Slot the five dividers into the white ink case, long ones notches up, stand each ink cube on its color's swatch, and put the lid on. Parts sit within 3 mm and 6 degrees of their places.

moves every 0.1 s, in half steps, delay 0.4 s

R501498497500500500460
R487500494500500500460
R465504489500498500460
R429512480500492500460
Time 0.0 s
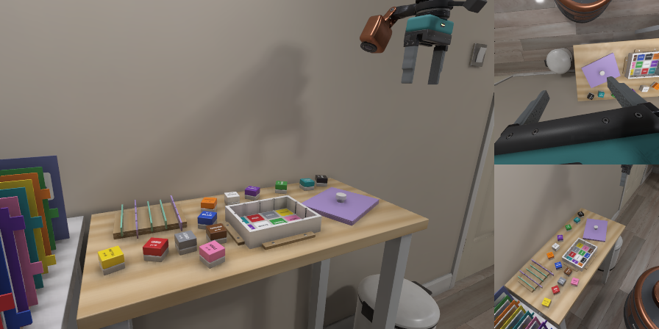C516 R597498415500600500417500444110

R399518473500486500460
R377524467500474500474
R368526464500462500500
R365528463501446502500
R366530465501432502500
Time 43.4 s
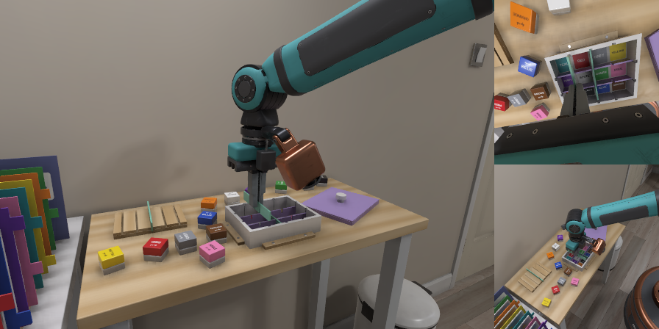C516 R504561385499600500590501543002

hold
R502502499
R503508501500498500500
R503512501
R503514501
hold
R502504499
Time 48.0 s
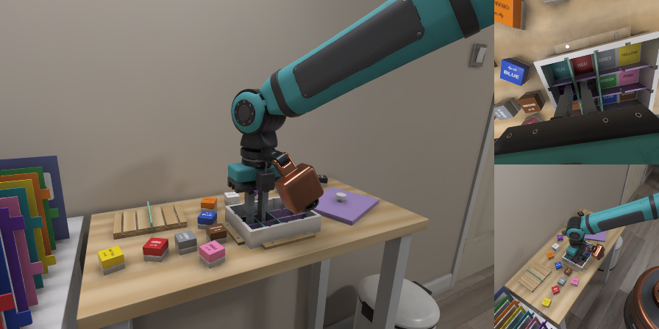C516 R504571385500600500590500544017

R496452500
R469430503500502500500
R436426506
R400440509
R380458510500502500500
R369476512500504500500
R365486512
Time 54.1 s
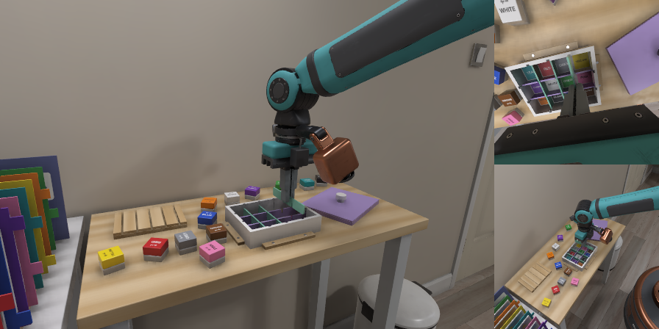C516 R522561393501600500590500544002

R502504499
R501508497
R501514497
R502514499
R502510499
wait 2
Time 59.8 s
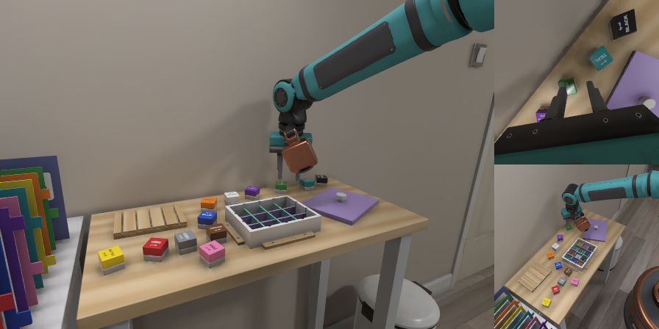C516 R529564441502599514599500483038

R499498498
hold
hold
R501496497500500500540
R501496497500500500540
R501496497500500500528
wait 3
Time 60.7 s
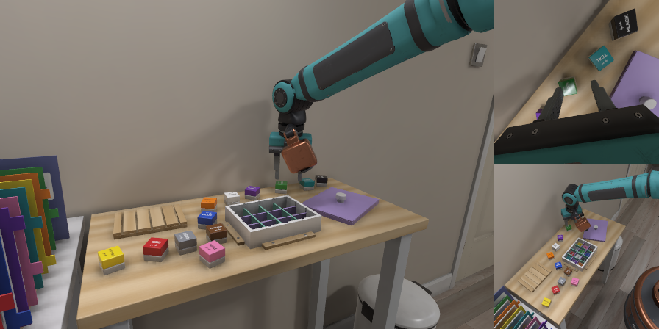C516 R529564441502599514599500483074

hold
hold
R502504499
R502514499
R502524499
R501526497
R501520497
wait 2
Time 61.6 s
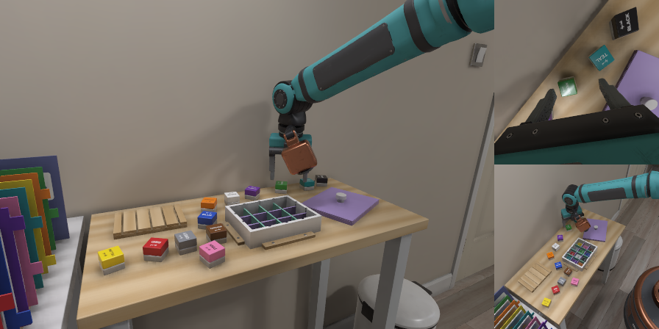C516 R529566441502599514599500483081

hold
hold
R502498499500500500460
R502498499500500500460
R502498499500500500460
R500498500500500500477
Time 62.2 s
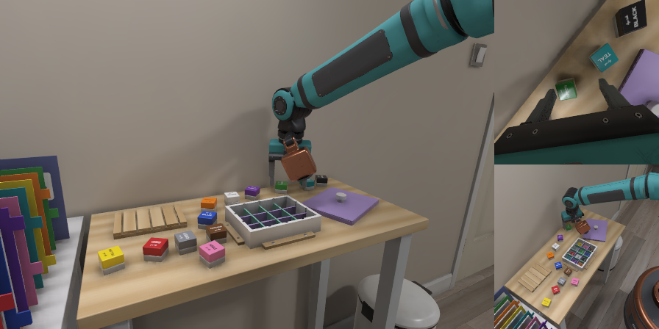C516 R529569441502599514599500483081

hold
hold
R501498497
hold
hold
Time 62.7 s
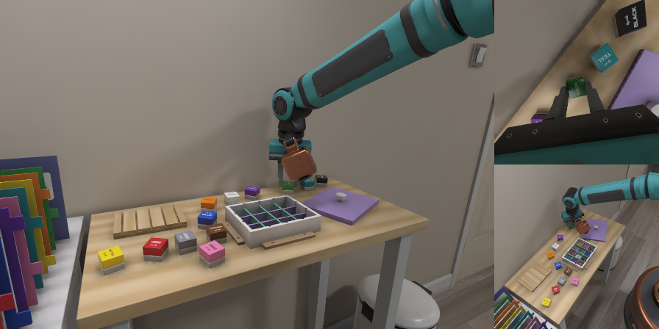C516 R529569441502599513599500483032

hold
R501476497
R500452493500502500500
R495424473501510502500
R489412448500522500500
R482420417500540500500
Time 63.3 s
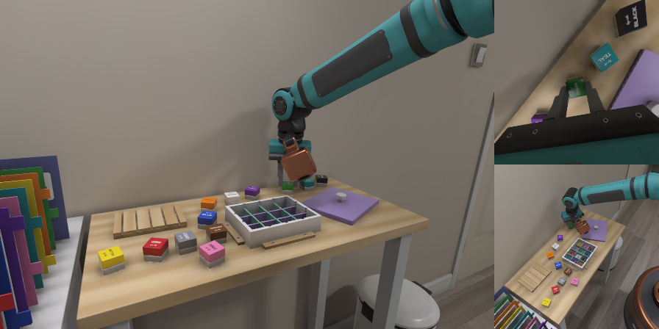C516 R529568441502599513599500483032

R476436395500558500500
R474458380500572500500
R472472374500580500500
R471488372500582500500
R471498372498582501500
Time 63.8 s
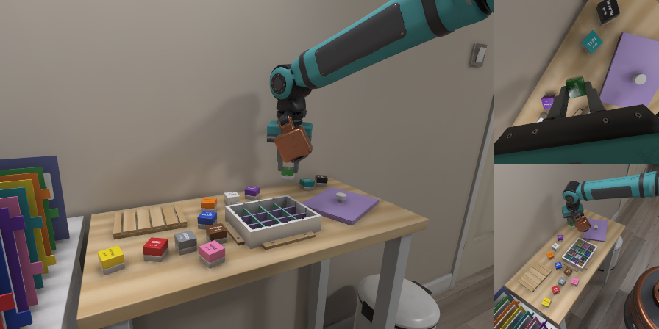C516 R526553429505599513593500464032

R472510377498572501500
R476518388498558501500
R483526414498538501500
R488530442
R496530470
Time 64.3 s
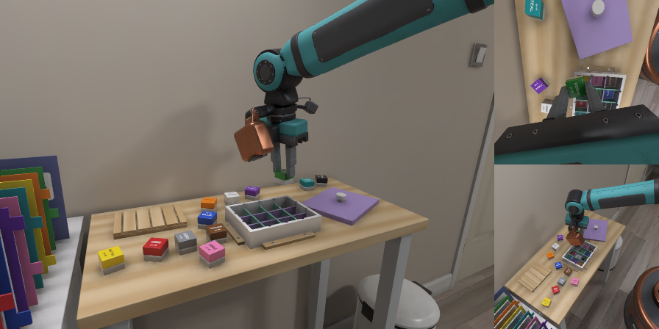C516 R520550403511599509558501419032

R499526487
R502520496
R502514499
hold
hold
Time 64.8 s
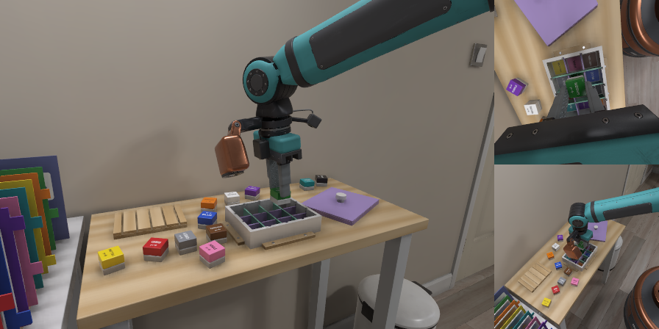C516 R517557391513599506544500410032

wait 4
R503498501
hold
hold
R502500499
R502504499499502503500
R502512499
R502522499
R502530499
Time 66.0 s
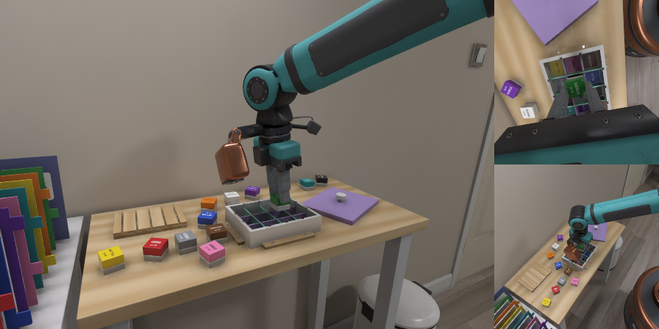C516 R517559391512599506544500410032

R502532499
R502530499
R502524499
R502516499
hold
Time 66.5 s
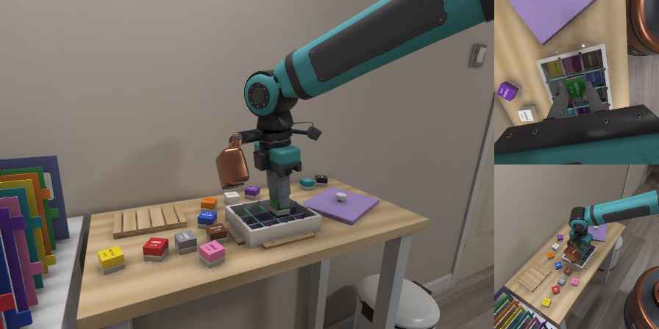C516 R517563391511599506543500410032

hold
hold
R502498499500500500513
hold
hold
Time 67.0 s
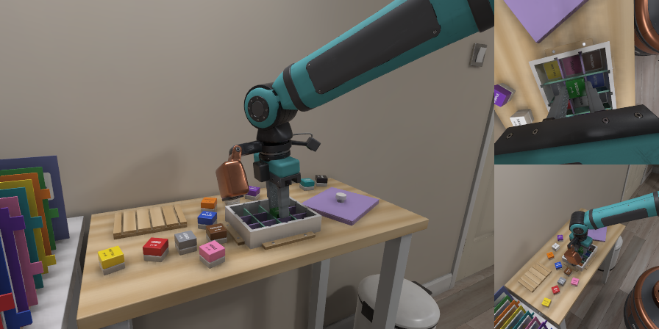C516 R517567391511599506543500410032

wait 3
R499476503
R494456509
R469440530499504503500
R444442553497506507500
R420460577495510510500
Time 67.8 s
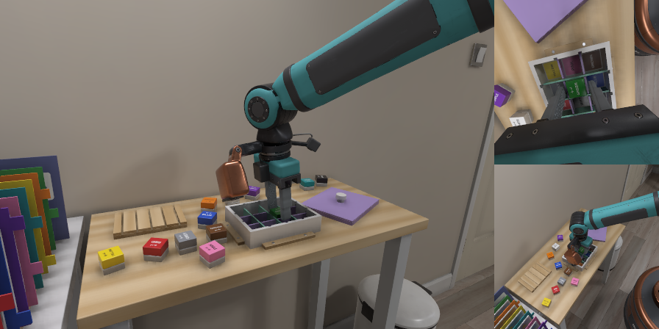C516 R517567391511599506543500410045

R411476588494512513500
R410492590495512515500
R412504587496512512500
R426516574497508511500
R441526557
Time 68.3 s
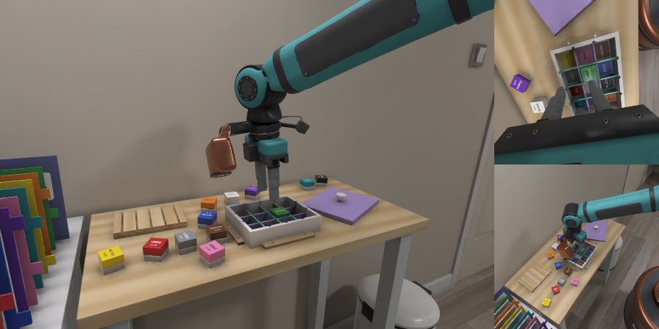C516 R508558400508600503540500408045

R465528535500502504500
R484526517
R496518505
R502512499
R502506499
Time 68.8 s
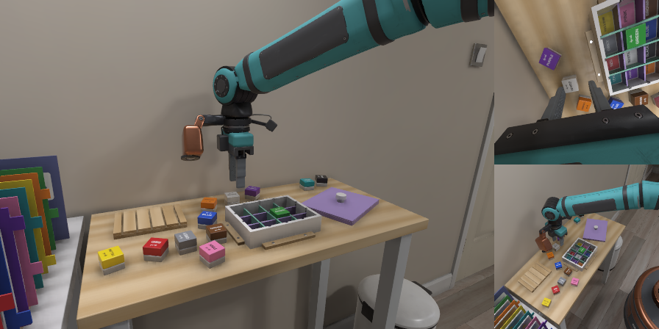C516 R491560416501600500534500406045

hold
hold
hold
R502508499
R502520499
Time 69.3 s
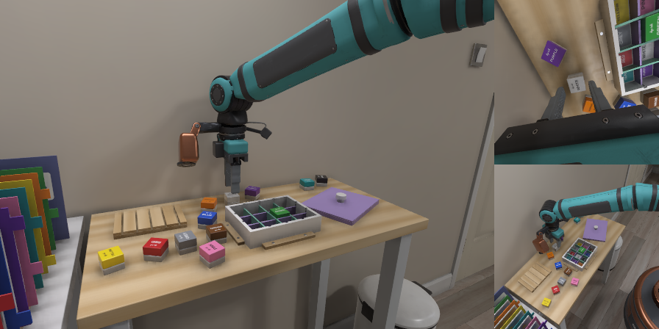C516 R490564418500600500533500406045

R502526499
R502524499
R502514499
hold
hold
hold
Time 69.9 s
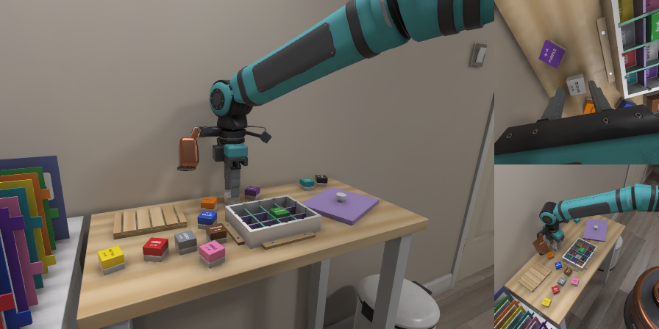C516 R490567418500600500533500406045

R503496501500500500479
hold
hold
hold
hold
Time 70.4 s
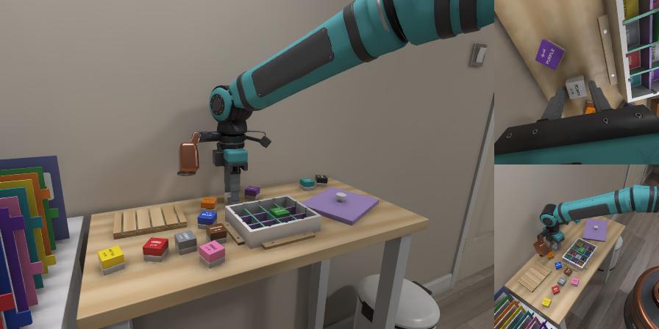C516 R490569418500600500533500406036

hold
R503472498
R505446492
R518414472500498500500
R533404447500496500500
R554414416500492500500
R567438395500488500500
R573470385500486500500
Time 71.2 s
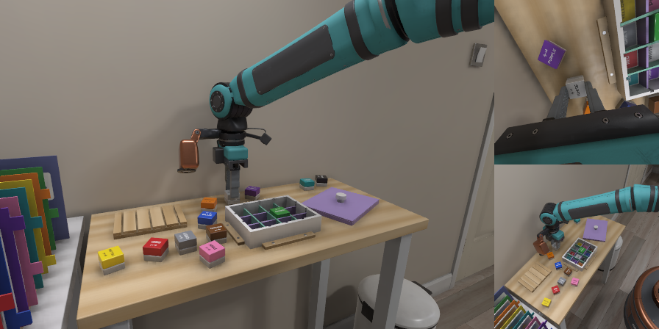C516 R490564417500600500533500406032

R571496386498486501500
R559518405497490499500
R545532428
R527536460
R515534482
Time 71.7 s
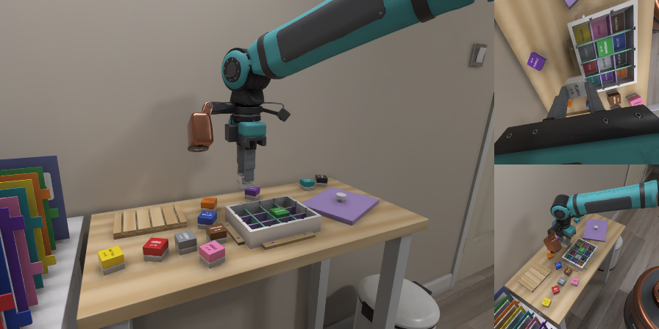C516 R501551399500600501540501408032

R506522494
R502514499
R502506499
R502502499
hold
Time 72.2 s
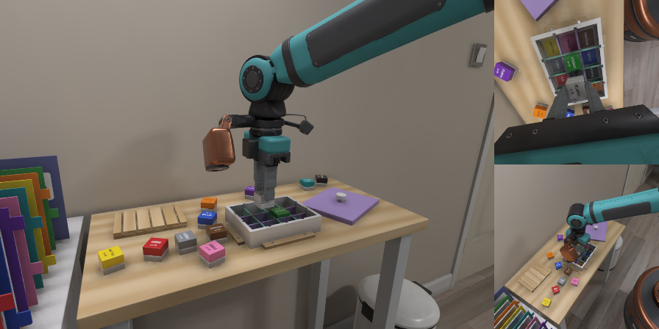C516 R509557387500600500543500410032

hold
R502510499
R502522499
R500532500
R500534500
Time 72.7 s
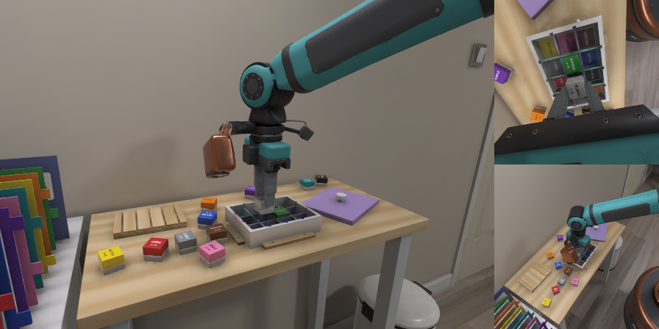C516 R509559387501600500543500410032

R502532499
R502528499
R502516499
hold
hold
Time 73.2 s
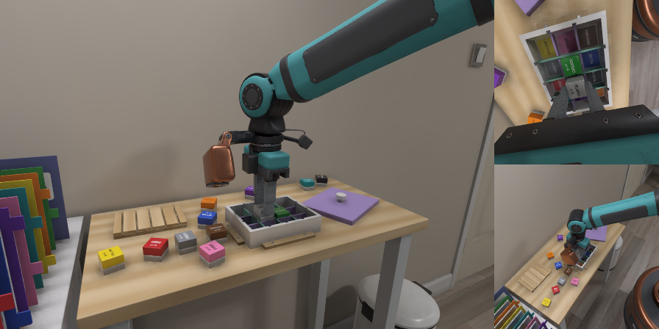C516 R508564387501600500543499410032

R503498501
hold
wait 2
R502496499501500502513
hold
hold
